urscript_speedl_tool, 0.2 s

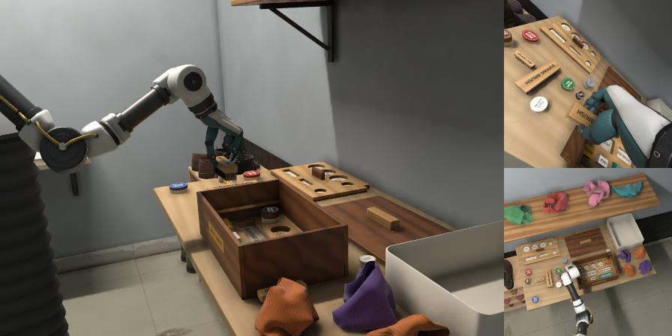R -90 318 1189, -12 99 -6, 91 13 40, 28, tips 15 25 124, 24 68 125, 7 68 126, -10 43 56, -22 42 51. Base. Camera 476, -2 27 96, 100 6 0

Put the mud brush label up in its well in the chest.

speedl(in_tool([-0.009, 0.024, 0.014, 0.03, 0.02, 0.00]), a=5)
rq_move(220)
set_thumb([0.000, 0.000, 0.000])
set_index([0.000, 0.000, 0.000])
set_middle([0.000, 0.000, 0.000])
set_ring([0.000, 0.000, 0.000])
set_little([0.000, 0.000, 0.000])
set_base([0.159, -0.125, -0.01])
